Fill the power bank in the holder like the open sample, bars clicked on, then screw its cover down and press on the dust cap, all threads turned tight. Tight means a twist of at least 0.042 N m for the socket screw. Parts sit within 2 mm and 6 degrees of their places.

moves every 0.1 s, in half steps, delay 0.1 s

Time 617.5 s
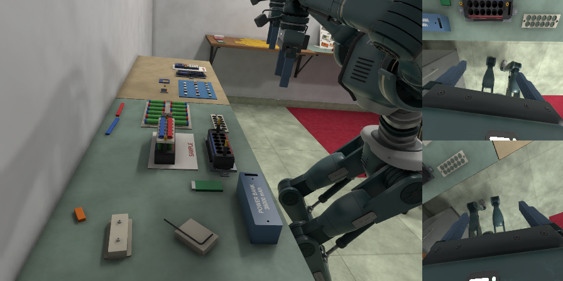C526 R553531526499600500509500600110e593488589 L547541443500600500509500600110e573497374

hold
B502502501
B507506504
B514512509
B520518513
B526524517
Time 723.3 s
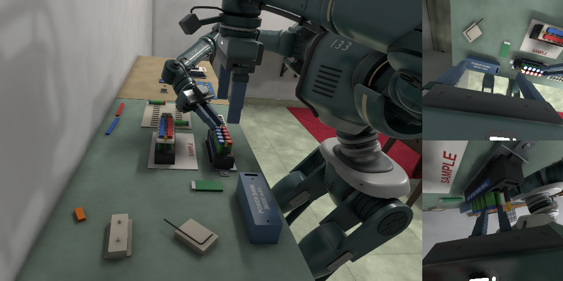C526 R508577440568551447561501579022e510526530 L508541377500600499487500599110e548497316

R476494544511488517500e505472507
R465510564517484526500e507468508
R452522588522478538500
R440524603526472547503
R432524612526470551500
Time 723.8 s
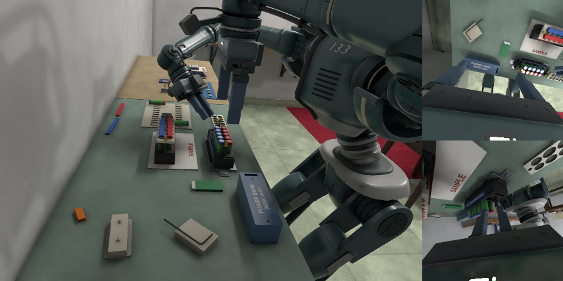C526 R501577454561570462551503586022e512518532 L508541377500600500487500599110e549498316

R431526616523470552500e526470530
R429524615521470554500
R428522613518468557500
R426522611514468556500
R424520610512470558500
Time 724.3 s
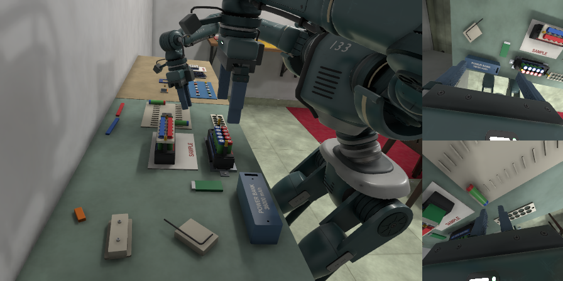C526 R482583485524597491523503597025e520512541 L508541377500600499487500599110e548497316

R426516604508470557500e562512555
R431514599504470554500e564516551
R440512585502476548500e562520544
R452508567500480539503e552522534
R468506544500486527500e533514520
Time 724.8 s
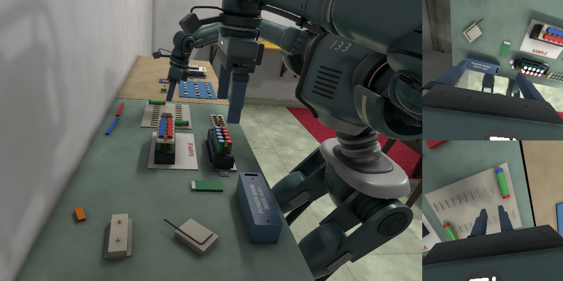C526 R462587512476597497495501600025e536516555 L508541377500600500487500599110e549497316

R482504527500492516500
R491500512
hold
hold
hold
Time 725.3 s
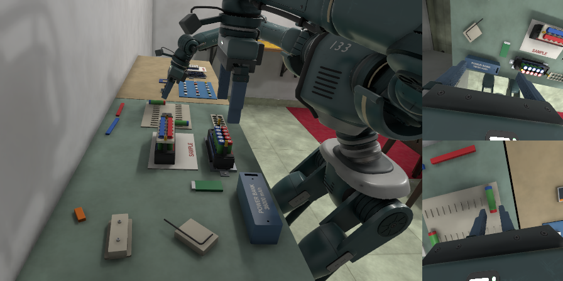C526 R457587519463593495488500599028e542518558 L508541377500600500487500599110e549497316

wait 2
R498508498
R498516498500498502500
R500524500
R502528500500500500500
R500526500
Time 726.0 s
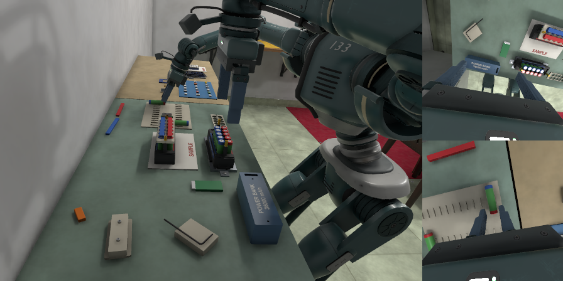C526 R457591519462592495487500599028e541519558 L508541377500600499487500599110e548497316

R500520500
R500510500
hold
hold
R500500500500500500483
hold
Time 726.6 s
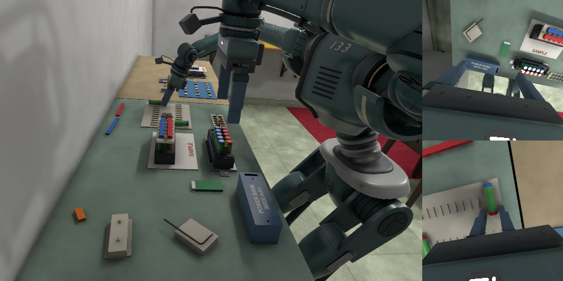C526 R457595519462592495487500599028e540520557 L508541377500600499487500599110e548497316

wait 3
R500500500500500500493
hold
hold
R500488500
R500472498
